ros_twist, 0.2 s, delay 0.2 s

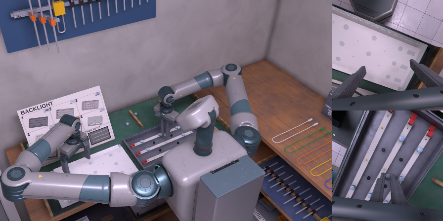R 522 -129 70, 1 0 -100, 94 35 1, 16. L 482 362 129, 0 0 -100, -50 87 0, 128. Base. Camera -662 613 1393, 65 -41 -64, -51 -86 2

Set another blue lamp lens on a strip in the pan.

right_twist: {linear: {x: -0.001, y: 0.001, z: -0.020}, angular: {x: 0.00, y: 0.00, z: 0.00}}
right_gripper: {position: 0.000}
left_twist: {linear: {x: 0.000, y: 0.000, z: 0.000}, angular: {x: 0.00, y: 0.00, z: 0.00}}
left_gripper: {position: 0.128}
cmd_vel: {linear: {x: 0.000, y: 0.000}, angular: {z: 0.00}}
